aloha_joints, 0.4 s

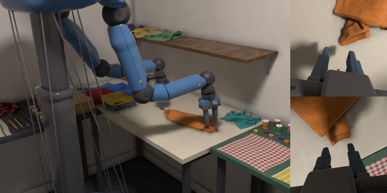R joints 27 9 92 2 -92 -89, 480 -407 73, 14 -3 -99, 88 -45 14, 36. L joints -30 24 70 -3 -86 -47, 544 -42 72, 14 -3 -99, -97 -22 -13, 36. Torso joints 722. Base. Camera -813 -1255 766, 66 67 -34, 70 -72 -5
[-0.527, 0.419, 1.218, -0.045, -1.503, -0.825, 0.39, 0.466, 0.156, 1.598, 0.037, -1.612, -1.561, 0.39, 0.722, 0.000, 0.000, 0.000]

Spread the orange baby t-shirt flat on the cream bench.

[-0.547, 0.462, 1.159, -0.081, -1.418, -0.919, 0.39, 0.391, 0.219, 1.523, 0.035, -1.529, -1.729, 0.39, 0.722, 0.000, 0.000, 0.000]
